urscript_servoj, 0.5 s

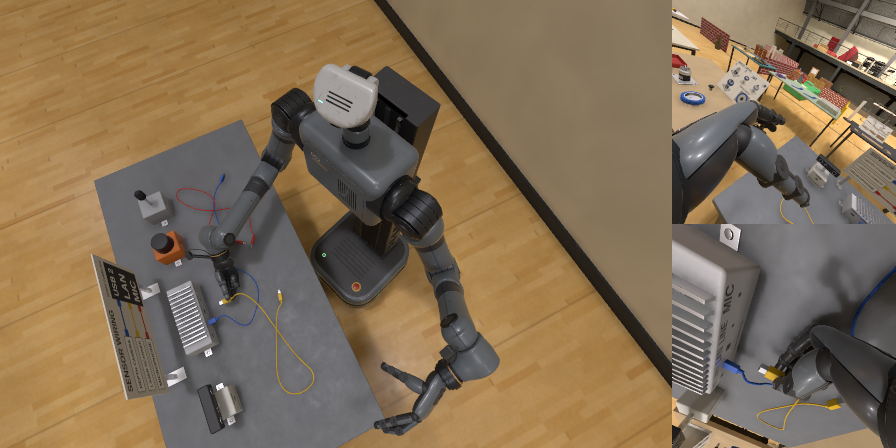R joints 5 20 -18 98 52 -63 135, 571 -96 51, 48 87 -13, -8 -10 -99, 6, tips 17 34 124, 24 58 125, 6 55 125, -14 43 56. L joints -9 23 56 138 74 -83 53, 416 450 401, 56 -70 -44, -78 -62 -2, 96, tips 17 13 122, 29 -106 123, 6 -107 125, -18 -107 121. Torso joints 709. Base. Camera 421 348 1287, -23 -28 -93, -71 70 -4
servoj([0.0914, 0.3406, -0.3080, 1.7171, 0.9068, -1.0990, 2.3530]) # right
rq_move(239) # right
set_thumb([0.017, 0.034, 0.124]) # right
set_index([0.024, 0.058, 0.125]) # right
set_middle([0.006, 0.055, 0.125]) # right
set_ring([-0.014, 0.043, 0.056]) # right
servoj([-0.1537, 0.4059, 0.9832, 2.4024, 1.2880, -1.4480, 0.9234]) # left
rq_move(0) # left
set_thumb([0.017, 0.013, 0.122]) # left
set_index([0.029, -0.106, 0.123]) # left
set_middle([0.006, -0.107, 0.125]) # left
set_ring([-0.018, -0.107, 0.121]) # left
set_torso([0.709])
set_base([0.000, 0.000, 0.0000])

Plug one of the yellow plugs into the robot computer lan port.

servoj([0.2245, 0.3402, -0.2801, 1.5384, 0.9744, -1.0821, 2.2873]) # right
rq_move(255) # right
set_thumb([0.020, 0.057, 0.116]) # right
set_index([0.023, 0.043, 0.120]) # right
set_middle([0.006, 0.043, 0.119]) # right
set_ring([-0.013, 0.043, 0.056]) # right
servoj([-0.1537, 0.4061, 0.9845, 2.4030, 1.2893, -1.4487, 0.9237]) # left
